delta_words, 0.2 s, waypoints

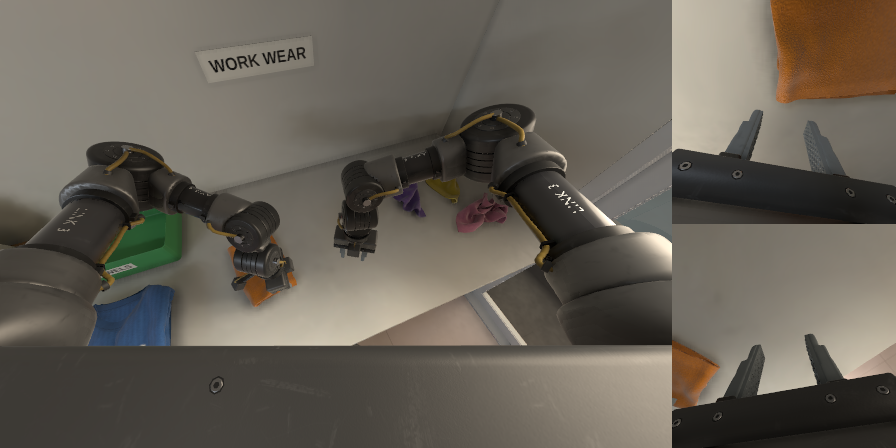R 52 615 302, 0 100 0, 98 0 -18, 49. L -150 637 244, 8 98 18, -29 -15 94, 50. Base. Head 0 56. Camera 747, 0 83 56, 100 0 0

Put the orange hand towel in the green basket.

R right 0 L left 26 up 3 near 9 tipnear 2 ccw 7 tipleft 2 B500500500
